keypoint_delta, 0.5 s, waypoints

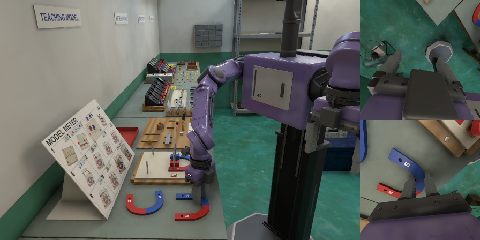R 56 552 734, 0 100 0, 73 0 68, 26. L 323 282 508, 0 100 0, -49 0 87, 94. Base. Camera 558, -1 35 94, 100 2 0

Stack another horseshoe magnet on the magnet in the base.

R498414519518499517481499482 L500500500 B500500500
